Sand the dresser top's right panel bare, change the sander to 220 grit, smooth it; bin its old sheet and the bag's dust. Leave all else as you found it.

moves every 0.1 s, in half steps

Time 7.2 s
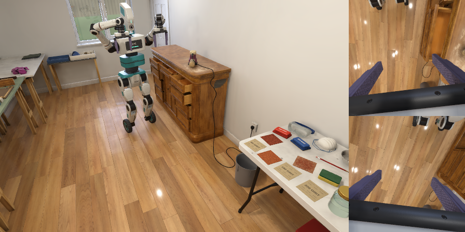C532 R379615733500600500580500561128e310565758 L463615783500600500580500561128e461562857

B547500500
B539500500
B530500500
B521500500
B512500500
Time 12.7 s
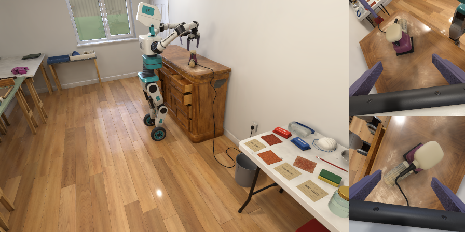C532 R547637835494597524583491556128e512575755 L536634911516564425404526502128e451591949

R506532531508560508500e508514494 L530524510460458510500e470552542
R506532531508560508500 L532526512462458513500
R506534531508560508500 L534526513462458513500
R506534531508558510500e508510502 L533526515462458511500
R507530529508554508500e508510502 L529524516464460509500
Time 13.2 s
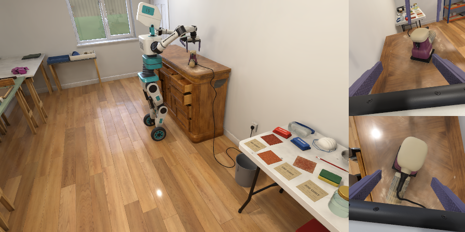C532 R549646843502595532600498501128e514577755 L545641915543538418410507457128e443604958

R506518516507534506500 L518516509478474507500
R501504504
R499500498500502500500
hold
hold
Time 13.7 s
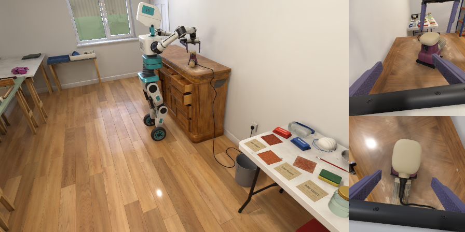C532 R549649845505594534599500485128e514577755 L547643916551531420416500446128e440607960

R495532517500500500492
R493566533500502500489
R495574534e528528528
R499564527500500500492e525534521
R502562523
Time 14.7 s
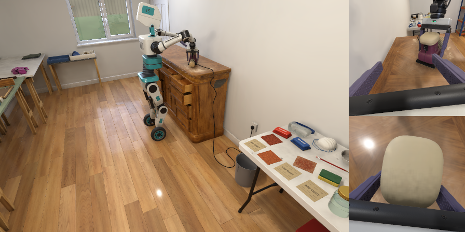C532 R549677857505594534599500485111e523588767 L547643916551531420416500446128e439607960

R500516506
R501514504
R501510502
hold
hold
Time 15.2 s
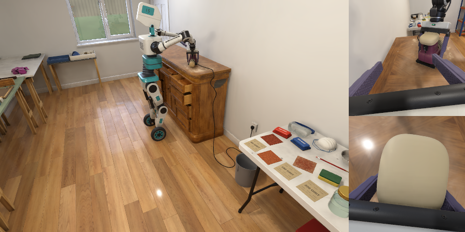C532 R550680858506594534599499485111e524589768 L547643916551531420416500446128e440607960

hold
R499504502499500502460
R499504502499500502460
R500504500499500502460
hold
R500504500498500501460
R500504500499500502490
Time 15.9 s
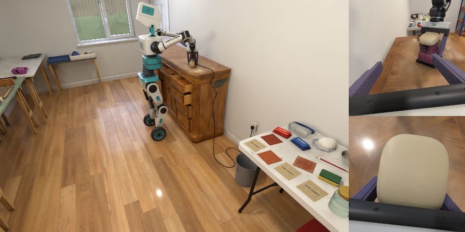C532 R550680858506594534599500485098e524589769 L547643916551531420416500446128e440607960

R500504500499500502490
R500504500498500501490
hold
hold
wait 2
R494490500 L514516477513502507500
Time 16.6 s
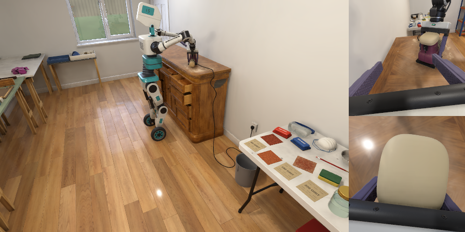C532 R550680858506594534599500485098e524590769 L547644916551532420416500446128e440607960

R485478500499496502500 L526532455525506515500
R468476502500492500500 L529536444528508518500
R457482505501490498500 L526534447529506516500e558458453
R458488503500490500500 L524534448529506516500e557462447
R470496503502492501500 L523532452527506515500e552480450
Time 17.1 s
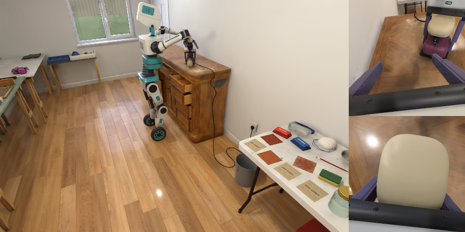C532 R541678859503594534600500492098e523587768 L555653901538560429412500453128e454598949

R485506500e499498502 L516520471518502509500e533494469
R494512500e502500507
R498504501e503502505 L498498501500500500500
Re503504505
hold
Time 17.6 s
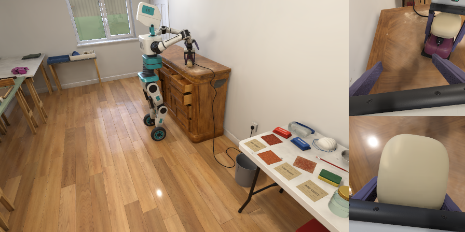C532 R540680859503594535600500493098e523587768 L557655898536565432412500453128e459597945

hold
hold
L497508479
L497514456
L497516448
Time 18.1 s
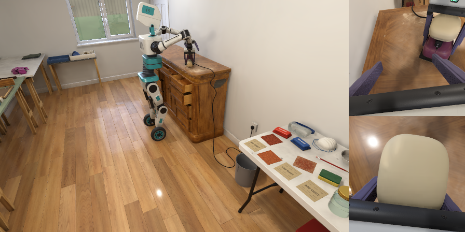C532 R540680859503594535600500493098e523587768 L556657892536564432412500453128e459597945

L497516450
L497514456
L497510464498498499500
L498506475
L498502485
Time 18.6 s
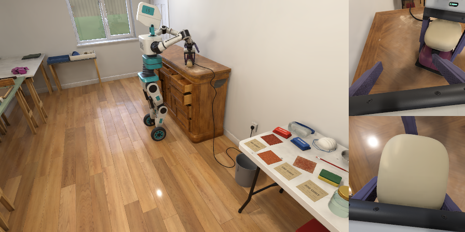C532 R540680859503594535600500493098e523587768 L555660882537564432412500452128e460597943

L497500487
L498500485
L499504487
hold
hold
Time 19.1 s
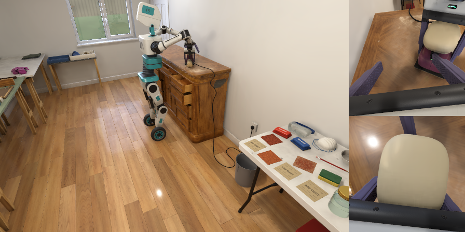C532 R540680859503594535600500493098e523587768 L555660881536564432412500453128e460596943

L501490537
L500476579501500498500e481500518
L493466597493498494500e465504532
R496504499498504501500 L482462591484496490500
R491504502498522501500e500498508 L473458586475496485500
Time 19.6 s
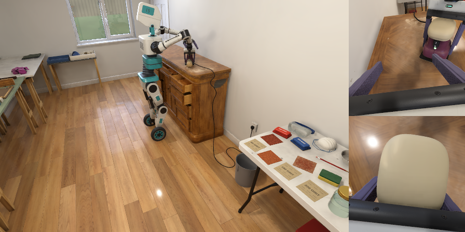C532 R539680859504594534599500490098e523587768 L553652901541556428413501451128e453598950

R484504504499542502500e499498510 L464456584470494482500
R480504505499550502500e497490520 L460452582468494481500
R480504505498550501500e499490527 L459456576470494482500
R480504505499550502500e500496533 L475474547480496489500
R480506505499552502500 L492492514
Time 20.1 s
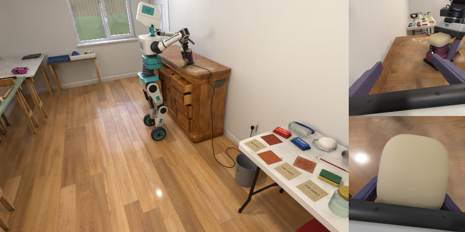C532 R535680861519594529585500447098e523584772 L544642919551531420415501447128e436608962

R478506505499550502500
R473506507499548502500
R468506510499550502500
R466508512499550502500
R466508510499548502500
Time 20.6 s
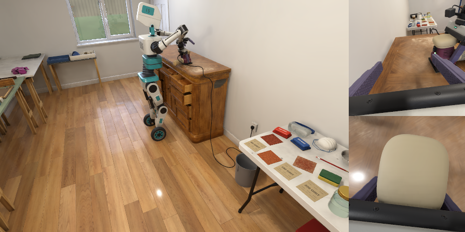C532 R528680863529594519554500416098e519578785 L544642919551531420415501447128e437608962

R469510508499542502500
R482510504499526502500
hold
R499510498
hold
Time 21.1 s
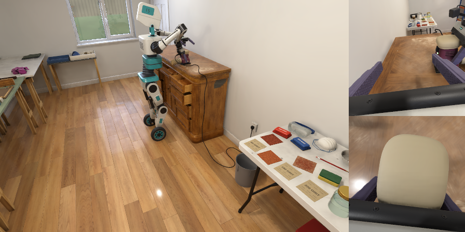C532 R525680864532594514541500409098e517577792 L544642919551531420415501447128e437608962

hold
hold
hold
R494514500
R491520504499504502500
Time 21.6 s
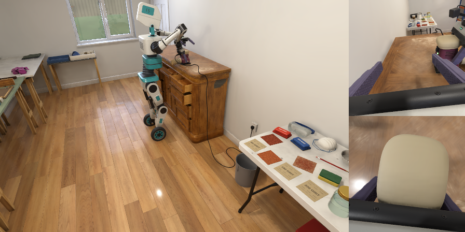C532 R525680864532594514541500409098e517577793 L544642919551531420415501447128e437608962

R498526508
R514528508
R531530508
R543532509
R546532508
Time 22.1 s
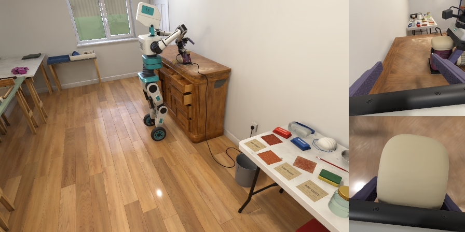C532 R530680868532594514540500408098e518579794 L543641919551531420415501447128e437608962

R544534505
R544534505
R542534507
R539536508
R537536510
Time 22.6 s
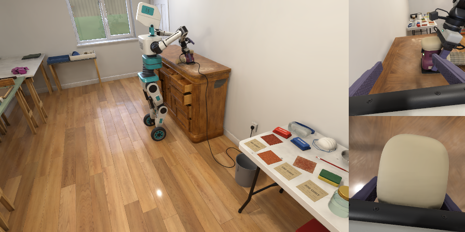C532 R540680871532594514540500408098e520583795 L543641919551531420415501447128e437608962

R537536510
R537536510
R535538509
R535538509
R537538510
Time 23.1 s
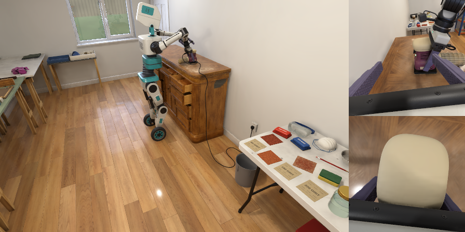C532 R549680875532594514540500408098e522587797 L543641919551531420415501447128e437608962

R539538508
R537540508
R537540510
R537540510
R537540510
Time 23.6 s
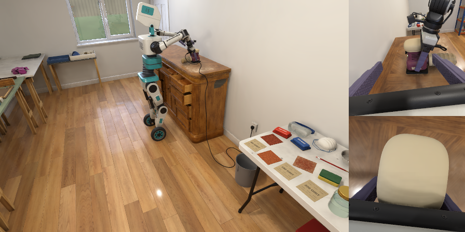C532 R558680879532594514540500408098e523591800 L543641919551531420415501447128e437608962

R535542509
R535542509
R537542510
R537542510
R536542512
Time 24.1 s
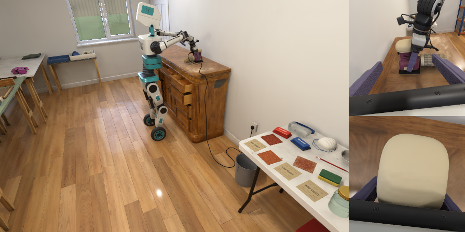C532 R567680883532594514540500408098e523596804 L543641919551531420415501447128e437608962

R537544516
R539544518
R539544518
R536544520
R536544520499500504500
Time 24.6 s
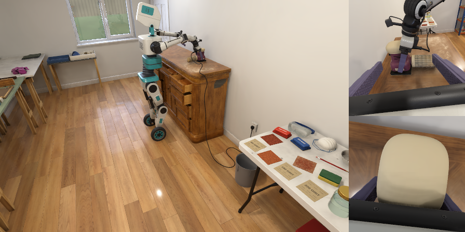C532 R577680888532594514539500408098e521604813 L543641919551531420415501447128e437608962

R527546513
R517546507
R512546503
R509546504
R506546502
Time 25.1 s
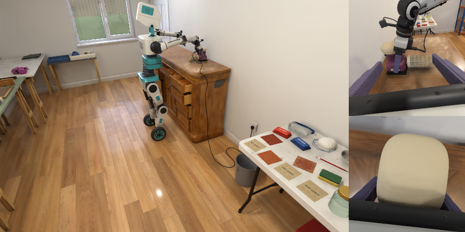C532 R581680890533593514539500408098e519608818 L543641919551531420415501447128e437608962

hold
hold
hold
hold
R499546496
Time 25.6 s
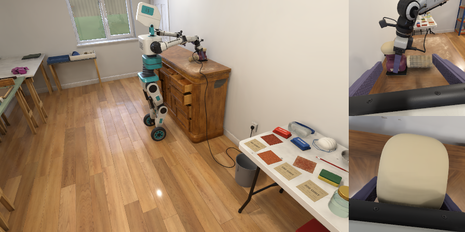C532 R581680890533593514539500408098e519608818 L543641919551531420415501447128e437608962

R498546493
R500546484
R503546472
R509546459
R511546451
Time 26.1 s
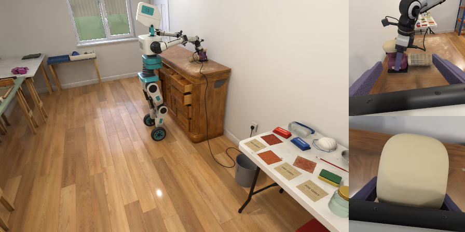C532 R582680886533593514540500408098e521606814 L543641919551531420415501447128e437608962

R513546450
R513546452
R513546452
R514546454
R514548456
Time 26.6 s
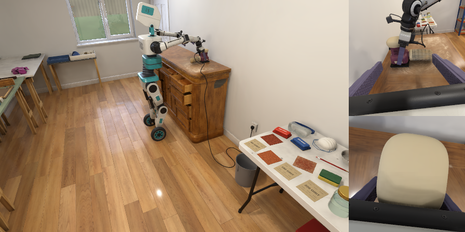C532 R585680876533593514540500408098e525604804 L543641919551531420415501447128e437608962

R514548456
R516548457
R516548455
R516548455
R516548455
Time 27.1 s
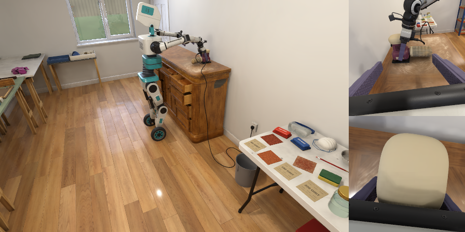C532 R589680867533593514540500408098e527603797 L543641919551531420415501447128e437608962

R516550455
R516550455
R516550455
R516550455
R516550455
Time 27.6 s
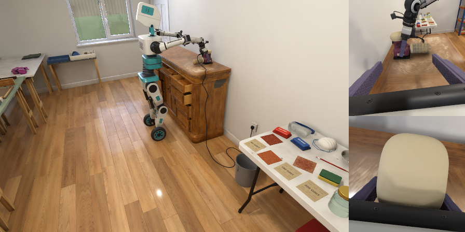C532 R593680859533593514540500408098e528603790 L543641919551531420415501447128e437608962

R516550455
R517550453
R515550452
R514550454
R516550455
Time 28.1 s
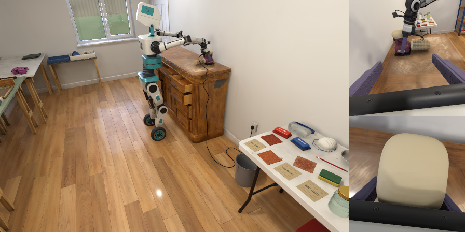C532 R596680850533593514540500408098e529603784 L543641919551531420415501447128e437608962

R517550453
R515550452
R514550454
R514552454
R515552452
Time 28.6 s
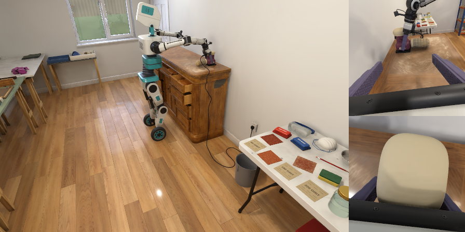C532 R600680842533593514540500408098e529604778 L543641919551531420415501447128e437608962

R515552452
R517552453
R515552452
R515552450
R515552452
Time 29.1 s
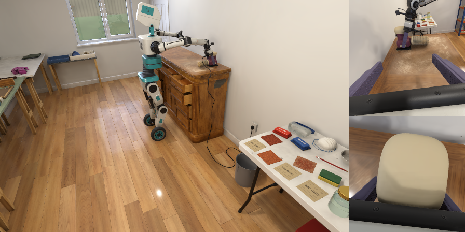C532 R604680833533593514540500408098e529604773 L543641919551531420415501447128e437608962

R515552452
R515550452
R517550451
R520552449
R520552449
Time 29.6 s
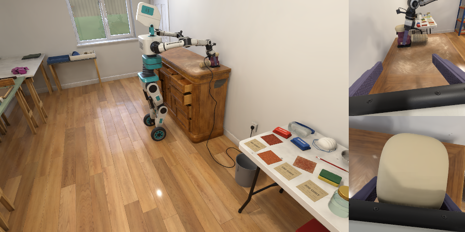C532 R609680825533593514540500408098e529606769 L543641919551531420415501447128e437608962

R521552450
R522552448
R522552448
R516552457
R509552467
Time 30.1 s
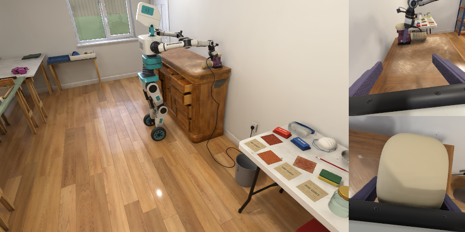C532 R613680817533593514540500408098e529608767 L543641919551531420415501447128e437608962

R505552472
R506552470
R506552470
hold
hold
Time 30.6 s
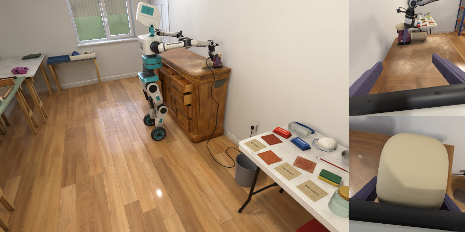C532 R613680817533593515540500408098e529608767 L543641919551531420415501447128e437608962

hold
hold
hold
R504554470
R499554471
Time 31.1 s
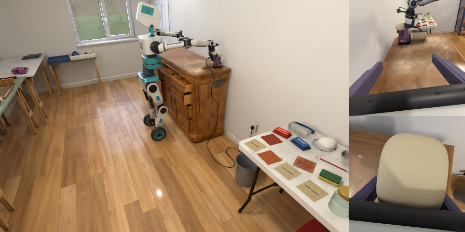C532 R613680817533593515540500408098e529608767 L543641919551531420415501447128e437608962

R488554468
R474554464
R465554462
R460554465
R453554475
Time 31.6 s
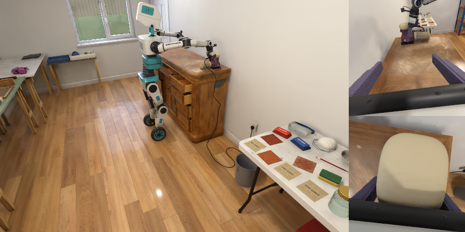C532 R607680812533593514539500408098e527606758 L544641919551531419415501447128e437608962

R452554477
R455552476
R457552474
R457552474
R458550472
